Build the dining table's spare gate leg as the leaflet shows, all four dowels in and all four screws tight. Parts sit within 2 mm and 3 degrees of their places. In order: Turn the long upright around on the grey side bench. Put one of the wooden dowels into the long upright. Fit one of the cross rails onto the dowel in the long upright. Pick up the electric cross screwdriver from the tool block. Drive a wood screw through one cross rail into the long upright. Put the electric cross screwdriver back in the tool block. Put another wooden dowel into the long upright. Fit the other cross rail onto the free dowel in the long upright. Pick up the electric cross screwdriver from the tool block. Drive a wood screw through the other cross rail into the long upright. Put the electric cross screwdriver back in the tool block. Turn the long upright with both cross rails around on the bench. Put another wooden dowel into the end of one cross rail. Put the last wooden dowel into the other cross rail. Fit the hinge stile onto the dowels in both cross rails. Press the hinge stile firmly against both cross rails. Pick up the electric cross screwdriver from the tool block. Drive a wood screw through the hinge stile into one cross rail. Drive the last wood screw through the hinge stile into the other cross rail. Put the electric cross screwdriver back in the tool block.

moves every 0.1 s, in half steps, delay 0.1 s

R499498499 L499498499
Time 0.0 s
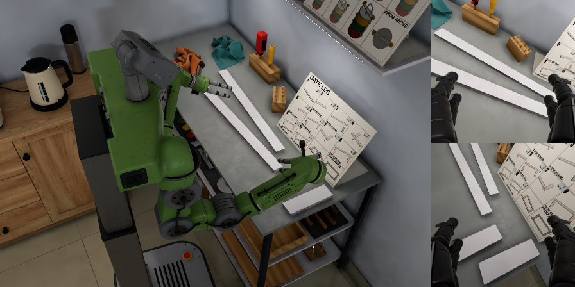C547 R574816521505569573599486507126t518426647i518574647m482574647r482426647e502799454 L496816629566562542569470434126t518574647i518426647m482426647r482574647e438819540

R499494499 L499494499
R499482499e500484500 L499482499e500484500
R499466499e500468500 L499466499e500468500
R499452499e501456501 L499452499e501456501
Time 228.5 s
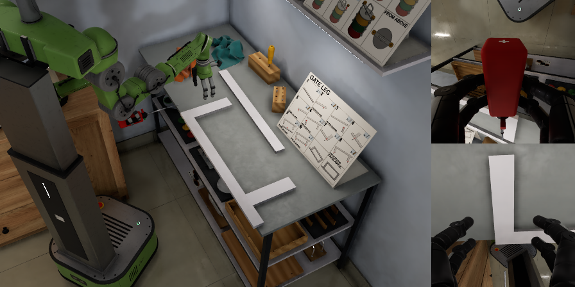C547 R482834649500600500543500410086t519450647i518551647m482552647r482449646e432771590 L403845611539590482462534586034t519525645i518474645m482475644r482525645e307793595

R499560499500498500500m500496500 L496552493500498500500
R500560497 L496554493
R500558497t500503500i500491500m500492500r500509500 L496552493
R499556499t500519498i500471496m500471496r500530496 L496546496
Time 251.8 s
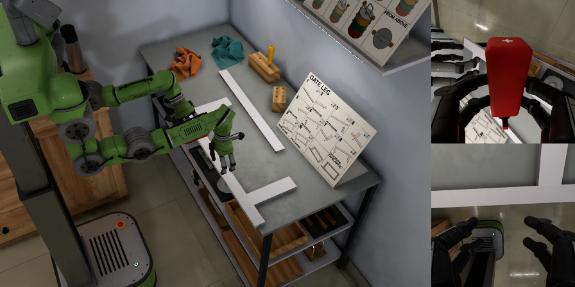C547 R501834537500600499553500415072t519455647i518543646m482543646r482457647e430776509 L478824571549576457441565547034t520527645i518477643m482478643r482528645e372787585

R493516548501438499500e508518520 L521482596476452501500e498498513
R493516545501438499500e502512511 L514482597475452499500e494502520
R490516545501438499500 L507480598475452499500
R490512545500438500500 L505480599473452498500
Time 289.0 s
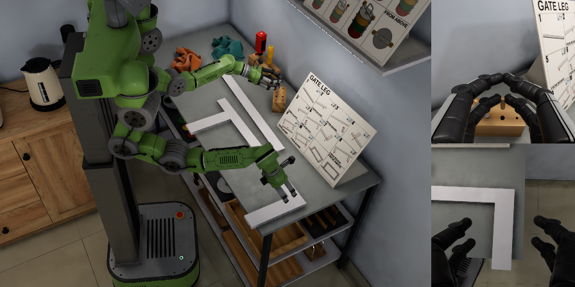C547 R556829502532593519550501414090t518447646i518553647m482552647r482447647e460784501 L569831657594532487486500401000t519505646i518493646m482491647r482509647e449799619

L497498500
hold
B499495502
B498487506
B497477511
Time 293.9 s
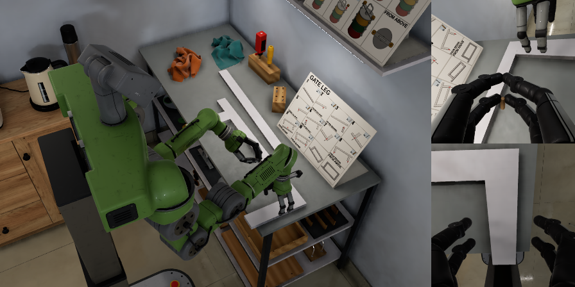C547 R554850502500600499543499410090t518447646i518553647m482552647r482447647e502775446 L535837539572561468434545439000t519505646i518493646m482491647r482509647e434799506

L482504419525544507500
R500500497 L479506421524544508500
L479506424524542508500
L478506427524542505500
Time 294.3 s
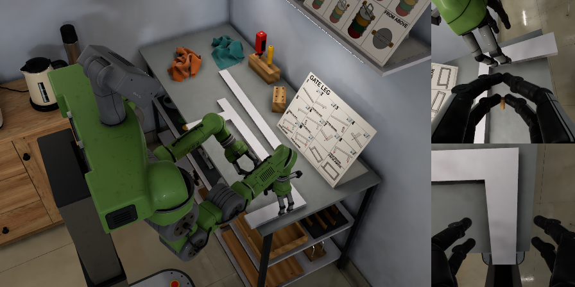C547 R554850501500600500544500410090t518447646i518553647m482552647r482447647e502775445 L532838525559570460419549467000t519505646i518493646m482491647r482509647e433799504

L477506426524542505500
L477504428524544505500
L474506431525544504500
L473506435525542504500
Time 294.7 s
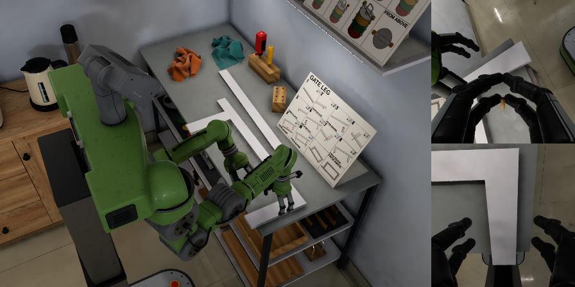C547 R554850501500600500544500410090t518447646i518553647m482552647r482447647e502775445 L527840510544580458413549502000t519505646i518493646m482491647r482509647e431798501

L470506435524542505500
L471506437524542505500
L472506438525544504500
L471508440524544502500
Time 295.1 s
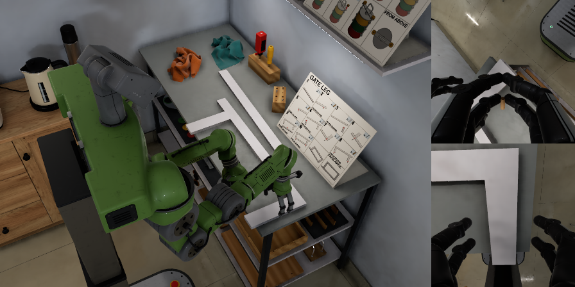C547 R554850501500600500544500410090t518447646i518553647m482552647r482447647e502775445 L520842495528589464419542541000t519505646i518493646m482491647r482509647e429798498

L469508441524542502500
L468508445524542502500
L469506447524542502500
L472506450524542502500
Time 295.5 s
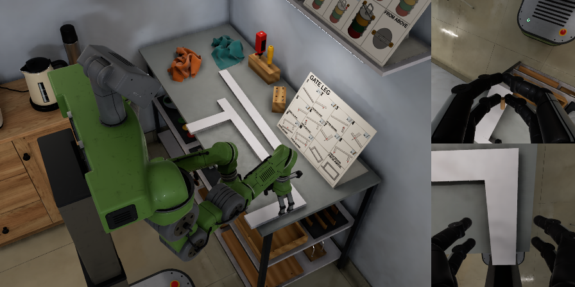C547 R554850501500600500544500410090t518447646i518553647m482552647r482447647e502775445 L513844484517595474436530570000t519505646i518493646m482491647r482509647e427797497

L472506452524540502500
L476506460518534502500
L481504468513526502500
L489502483507514502500
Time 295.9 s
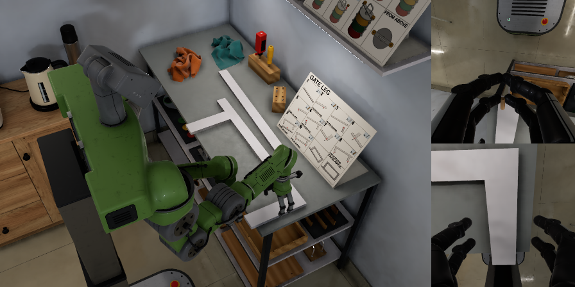C547 R554850501500600500544500410090t518447646i518553647m482552647r482447647e502775445 L508845476510598485455518588000t519505646i518493646m482491647r482509647e427797496

L496500493503504500500
hold
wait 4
R499500501
hold
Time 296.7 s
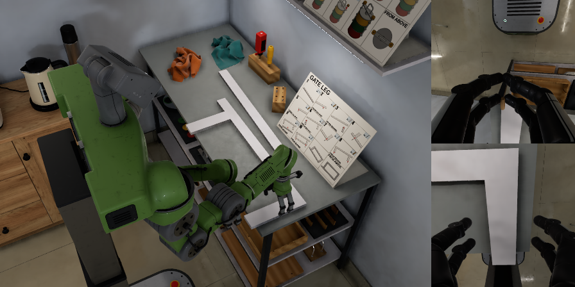C547 R554850501500600500544500410090t518447646i518553647m482552647r482447647e502775446 L508845475510598486457517589000t519505646i518493646m482491647r482509647e427797496

hold
hold
R501510499t500502500r500501500e506518503 L500508500e504510499
R503524500t500516500i500479499m500479499r500521499e507528504 L504518502e503508500
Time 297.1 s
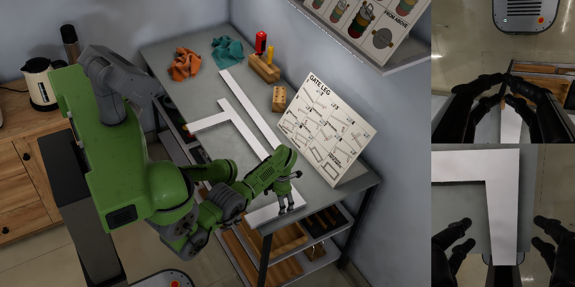C547 R554850502500600500544500410090t518447646i518553647m482552647r482447647e502776446 L508845475510598486457517589000t519505646i518493646m482491647r482509647e427798496

R506536500499500501500t500503500i500498500m500499500r500502500 L507530504
R506538503t500510500i500485499m500486499r500515499 L510534505
R503544500t500495500i500507500m500507500r500493500 L510540505
R500540500 L510542505
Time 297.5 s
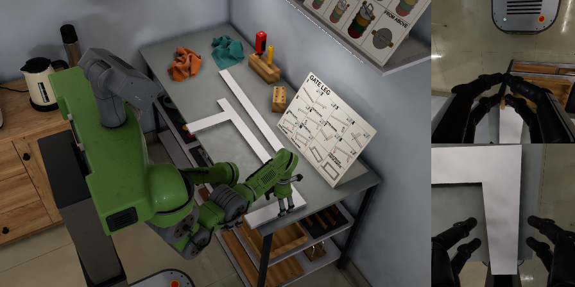C547 R556858502499600499544499410069t518456647i518541647m482542647r482459647e504780448 L510852476509598485457517589000t519505646i518493646m482491647r482509647e428800496

R501530499 L510542505
R499522499t500502500i500496500m500496500r500505500 L508538503
R499512499t500509500i500489500m500489500r500512500 L506530503
Rt500513500i500488500r500512500 L504524502
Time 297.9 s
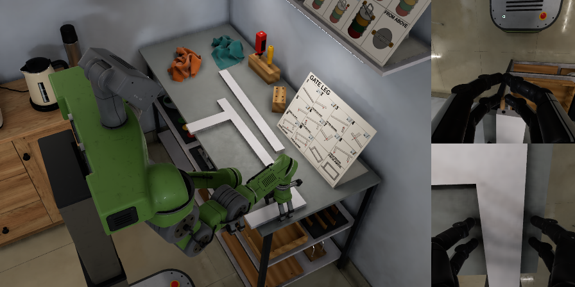C547 R556865502500600499544500410076t518453647i518545647m482545647r482455647e505781448 L512861477509599486457517589000t519505646i518493646m482491647r482509647e430802496

Rt500512500i500488500m500488500r500511500 L501514501
Rt500504500i500495500m500495500r500505500
R499500499t500499500i500499500m500499500r500499500
Rt500521495i500471492m500471492r500529492 L499498499
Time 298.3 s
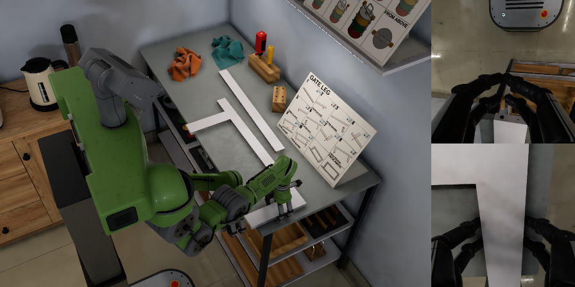C547 R556865502500600499544500410058t518463647i518536647m482536647r482463647e505781448 L513863477510598486457517589000t519505646i518493646m482491647r482509647e430803496

Rt500541484i500446473m500446473r500554473
Rt501553471i500434452m500434452r500567452
Rr500566453
Rt500550472i500435454m500435454r500564455
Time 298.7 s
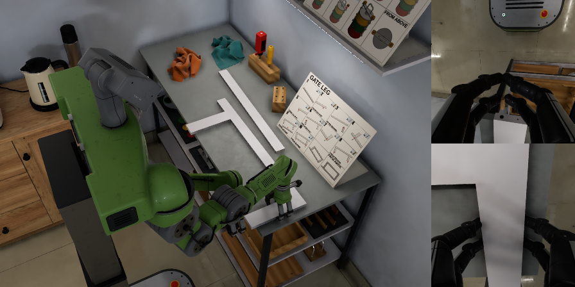C547 R556865502500600499544499410053t519466646i518534646m482534646r482466646e505781448 L513863477510598486457517589000t519505646i518493646m482491647r482509647e430803496

Rt499549474i500436456m500436456r500564457 L500498500
L507500502
L514500503
Ri500437457m500437457r500563458 L517500506
L517500506
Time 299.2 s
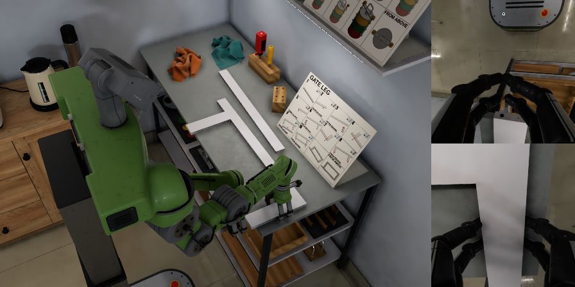C547 R556865502500600499544499410053t518466646i518534646m482534646r482466646e505781448 L515863478510598486457517589000t519505646i518493646m482491647r482509647e432803495

L513500505
L508498503
L504500502
L506500503
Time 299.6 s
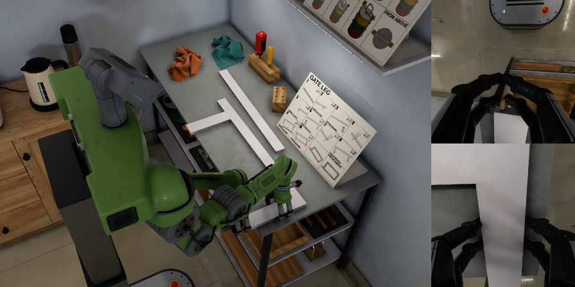C547 R556865502500600499544499410053t518466646i518534646m482534646r482466646e505781448 L517864479510598486457517589000t519505646i518493646m482491647r482509647e434803495

L508500503
L508498503
L506500503
Rt500548475i500437458m500437458r500563459
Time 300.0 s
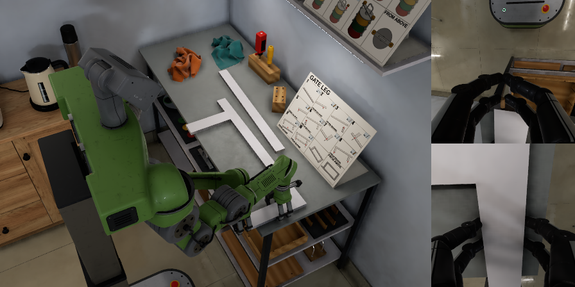C547 R556865502500600499544499410053t518466646i518534646m482534646r482466646e505781448 L519864480510598486457517589000t519505646i518493646m482491647r482509647e436802495

L501500501
L500498500
hold
hold
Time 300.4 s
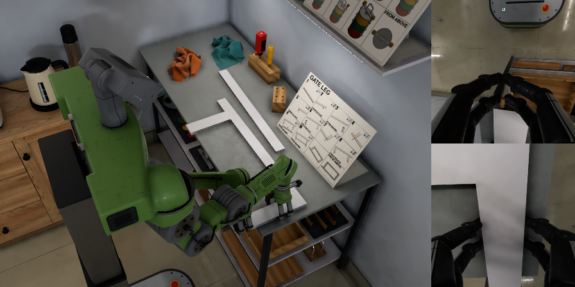C547 R556865502500600499544499410053t518466646i518534646m482534646r482466646e505781449 L519864480510598486457517589000t519505646i518493646m482491647r482509647e436802495

hold
Lt500500499i500503498m500505497r500494497
Lt500508500i500494500m500497499r500503499
Lt500513500i500489500m500491499r500509499
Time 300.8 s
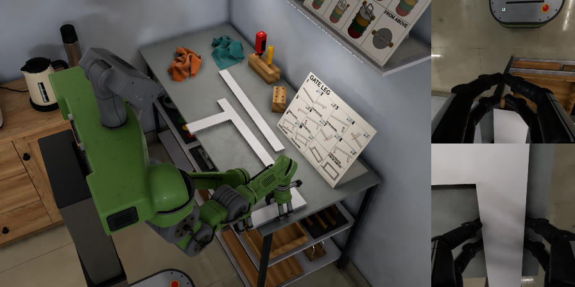C547 R556865502500600499544499410053t518466646i518534646m482534646r482466646e505781449 L520864480510598486457517589000t519506646i518493646m482490647r482509647e436802495

Lt500512501i500489501m500491500r500510500
Lr500508500
Lr500504500
Lm500499500r500501500
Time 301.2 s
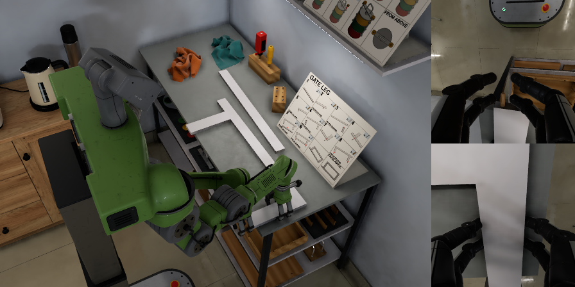C547 R556865502500600499544499410053t517466646i518534646m482534646r482466646e505781448 L520864480510598486457517589021t519519647i518482646m482481646r482519647e436802495

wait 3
L489502494497500500500
L481504488494500500500
L476506486494500500500
L478504488494500500500
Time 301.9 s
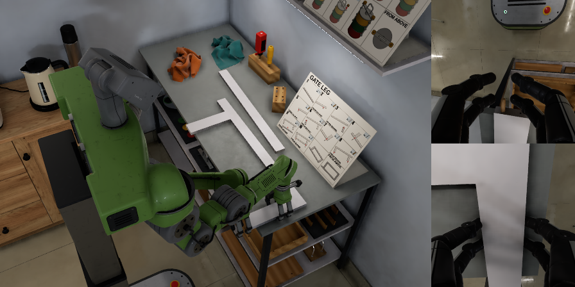C547 R556865502500600499544499410053t517466646i518534646m482534646r482466646e505781448 L517865478510598483457520588021t519519647i518482646m482481646r482519647e434803496

L485502492
hold
L499500499
Lt500496500i500502500m500502500r500497500
Lt500494500i500505500m500505500r500495500
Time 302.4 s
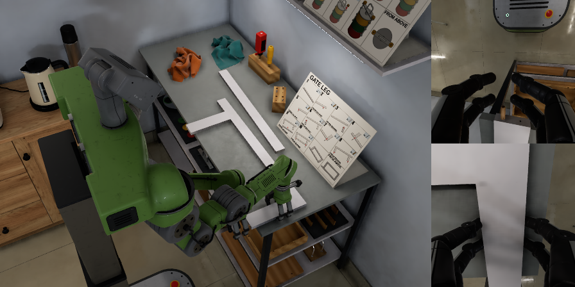C547 R556865502500600499544499410053t517466646i518534646m482534646r482466646e505781448 L515865478510598481457521588021t519519647i518482646m482481646r482519647e432803496

Lt500494500r500495500
Lt500494500i500505500m500505500r500495500
Lt500494500i500505500m500505500r500495500
Lt500494500i500505500m500505500r500495500
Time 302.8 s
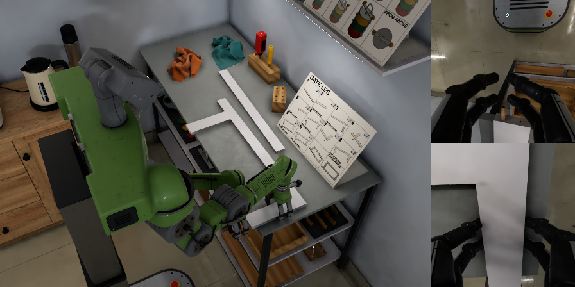C547 R556865502500600499544499410053t517466646i518534646m482534646r482466646e505781448 L515865478510598481457521588007t519510647i518487647m482487646r482513647e432803496

Lt500494500i500505500m500505500r500495500
Li500505500m500505500r500495500
Li500505500m500505500r500495500
Lt500498499i500503500m500503500r500497500
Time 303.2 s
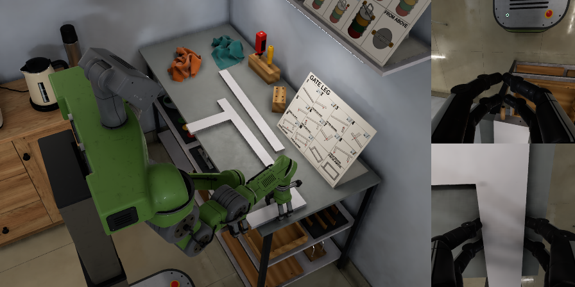C547 R556865502500600499544499410053t517466646i518534646m482534646r482466646e505781448 L515865478510598481457521588000t519505647i518491647m482492647r482508647e432803496

Lt500486493i500519490m500518491r500482491
Lt500473482i500537474m500535475r500464474
Lt500460465i500552447m500550448r500449447
Lt499457458i500554436m500552438r500448437
L501498499t499458460i500554437m500551440r500448439
L504498502m500551441
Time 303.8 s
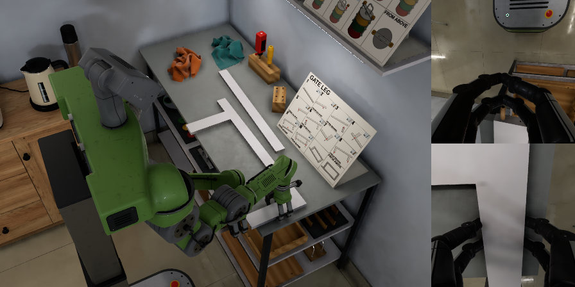C547 R556865502500600499544499410053t517466646i518534646m482534646r482466646e505781448 L515865478510598481457521588000t519501645i518493646m482496644r482504645e432803496

R496500498 L507498504t500460462
L510498505
R494502497 L510498505
L511498506
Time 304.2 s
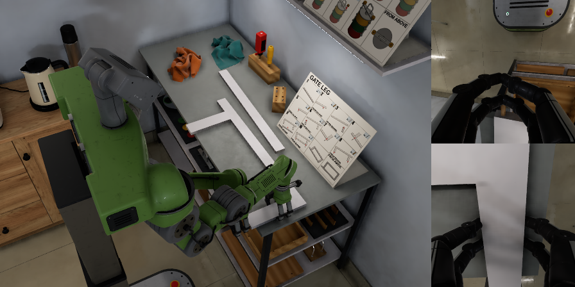C547 R556865502500600499544499410053t517466646i518534646m482534646r482466646e505781448 L517865478509598481457521588000t519501644i518493646m482496644r482504645e434803496

R493504496 L514496506
L518494508
R489504494e499500499 L518494508e520506501
R488506492 L519494509
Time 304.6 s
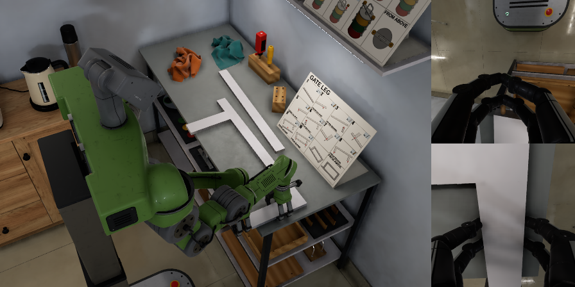C547 R556865502501600500544500410052t518466646i518534646m482534646r482466646e505781448 L518865479509598481457521588000t519501644i518493646m482496644r482504645e436803496

L519492509
R486506491500500503500 L518492508
hold
hold
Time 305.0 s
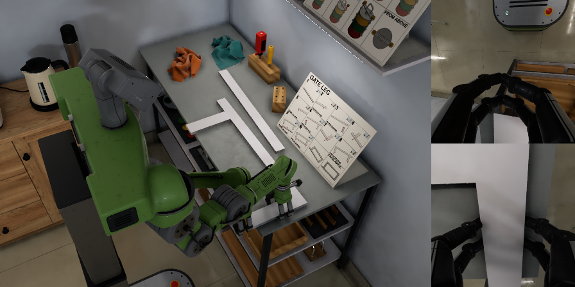C547 R557865503501600500544500410053t518466646i518534646m482534646r482466646e505781448 L520865480508598481457521588000t519501644i518493646m482496644r482504645e437804496

hold
R482508489 L514492506
L515492508
R481508488 L517492506
R479510487 L518492508r500449440
R478510488
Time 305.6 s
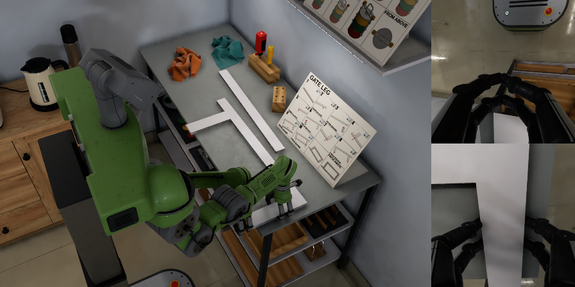C547 R557865503501600500544500410053t518466646i518534646m482534646r482466646e505781448 L520865480508598481457521588000t519501644i518493646m482496644r482504645e437803496

R476510486 L518490508
R475512485 L521490508
hold
R475512485 L521490508t500459461
